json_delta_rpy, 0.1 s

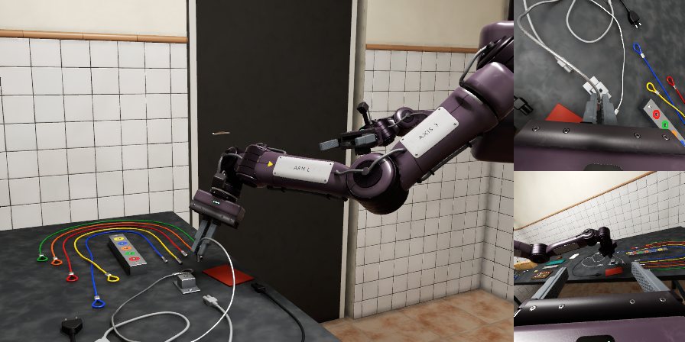R 469 -147 275, 36 93 -7, 91 -36 -21, 110. L 666 279 82, 21 50 -84, 96 4 27, 7. Camera 115 1223 462, 40 -90 -19, -91 -40 1

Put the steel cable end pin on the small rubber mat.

{"left": {"position": {"x": -2.5, "y": -3.1, "z": -1.1}, "rotation": {"roll": -2.7, "pitch": -0.8, "yaw": 2.9}, "grip": 0.00}}
